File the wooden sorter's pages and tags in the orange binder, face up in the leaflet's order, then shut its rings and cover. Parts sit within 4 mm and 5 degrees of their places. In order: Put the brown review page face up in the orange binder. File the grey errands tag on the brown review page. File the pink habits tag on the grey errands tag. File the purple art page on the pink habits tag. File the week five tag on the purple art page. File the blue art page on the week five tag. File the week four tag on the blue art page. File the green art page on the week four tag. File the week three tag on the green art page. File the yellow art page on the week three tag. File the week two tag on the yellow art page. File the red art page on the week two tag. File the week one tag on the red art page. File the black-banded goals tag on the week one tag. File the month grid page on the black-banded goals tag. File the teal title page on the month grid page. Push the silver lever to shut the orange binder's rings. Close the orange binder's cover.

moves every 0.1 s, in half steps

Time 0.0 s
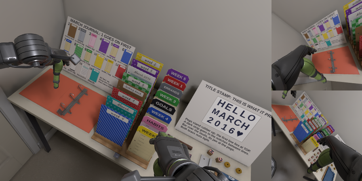C550 R536618287500600501504499600096t515488623i521606624m504606625r487607622l472604602e585617230 L453635368500600500496500400096t515512623i521394624m504394625r487393622l472396602e384602312

R497498497 L498498499
R498492499 L498492499
R498476499e500480500 L497478497e502482499
R497460497e500464500 L497460497e502466499
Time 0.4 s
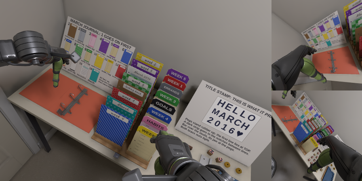C550 R536615287500600501504499600096t515488623i521606624m504606625r487607622l472604602e585615230 L453632368499600500496500400096t515512623i521394624m504394625r487393622l472396602e384601312

R497454497e500458500 L498452499e502458499
R498458499e500462500 L498458499e502460501
R498468499e501474502 L498468499e501466502
Le501480502
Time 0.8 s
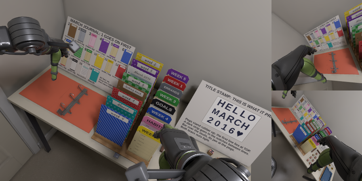C550 R536607287500600501504499600096t515488623i521606624m504606625r487607622l472604602e585606230 L453624368500600500496500400096t515512623i521394624m504394625r487393622l472396602e384592312

hold
hold
hold
hold
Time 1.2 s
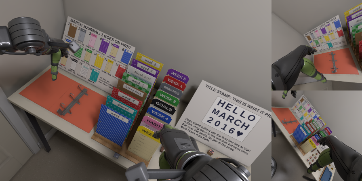C550 R536608287500600501504499600096t515488623i521606624m504606625r487607622l472604602e585607230 L453624368499600500496500400096t515512623i521394624m504394625r487393622l472396602e384591312

hold
Rr500499500
Ri501500500m501500500r500480501l501492504
Ri502500500m502500500r501448487l503463506
Rr502437457l507439486
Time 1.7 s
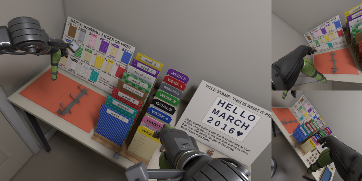C550 R536608287500600501504499600096t515488623i522605624m505606625r488583622l473592608e585607230 L453624368499600500496500400096t515512623i521394624m504394625r487393622l472396602e384591312

Ri502500500r502457447l507445457
Rr502485460l504473453
Rr501498486l501496471
Rr500500498l500501493
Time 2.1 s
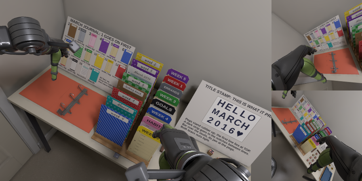C550 R536608287500600501504499600096t515488623i524605624m506606625r490540569l478539562e585607230 L453624368499600500496500400096t515512623i521394624m504394625r487393622l472396602e384591312

Rr500500497l500500497
Rr500500498l500500498 Lr500502500
Rr500500498 Li501500500m501500500r500520501l501508504
Rr500500499 Li502500500m502500500r501552487l503537506
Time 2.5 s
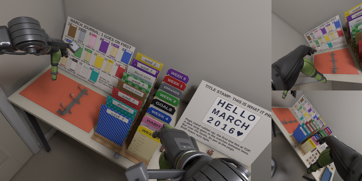C550 R536608287500600501504499600096t515488623i524605624m506606625r490540567l479539560e585607230 L453624368499600500496500400096t515512623i521394624m504394625r487398622l472397603e384591312

Lr502563458l507561486
Li502500500r502543447l506554461
Lr502515460l505528455
Lr501502486l501505473
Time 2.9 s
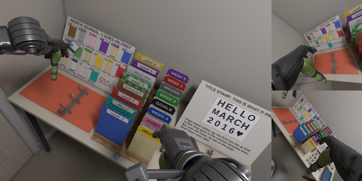C550 R536608287500600501504499600096t515488623i524605624m506606625r490540567l479539560e585606230 L453624368499600500496500400096t515512623i524395624m506394625r490460572l479462572e384591312

Lr500500498l500500491
Lr500500498 B501501499
Lr500500498l500500498 B506505492
Lr500500498 B515512479
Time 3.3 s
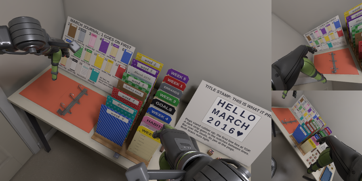C550 R536608287500600501505499600096t515488623i524605624m506606625r490540567l479539560e585606230 L454624369499600500495500400096t515512623i524395624m506394625r490460568l479462563e384591314

L494500502r500500498l500500498 B526521464
Ll501500498 B536529451
B543534442
B547536437
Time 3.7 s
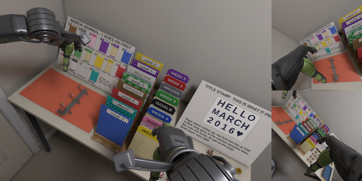C550 R533607290500600501519499598096t515488623i524605624m506606625r490540567l479539560e574605226 L463624382500600500482500402096t515512623i524395624m506394625r490460566l479461561e386592338

Ll500500499 B548536436
B546534438
B541530445
B532525456
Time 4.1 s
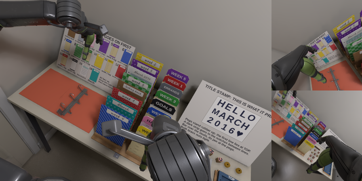C550 R531608295500600500535500594096t515488623i524605624m506606625r490540567l479539560e559607225 L478625398500600500465499406096t515512623i524395624m506394625r490460566l479461560e396591369

B522518469
B511509484
hold
hold
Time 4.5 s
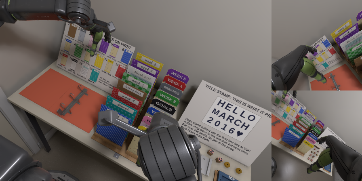C550 R530608297500600500542499591096t515488623i524605624m506606625r490540567l479539560e555607225 L485624403500600500458500409096t515512623i524395624m506394625r490460566l479461560e400591378

hold
hold
hold
hold
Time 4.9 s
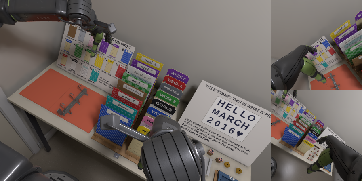C550 R531608296500600501542499591096t515488623i524605624m506606625r490540567l479539560e555606224 L486624402499600500458500409096t515512623i524395624m506394625r490460566l479461560e400591378

R496496499
hold
hold
R496494495499500498500t500501500i500499500m500499500 L496498495498498499500t500499500i500501500m500501500
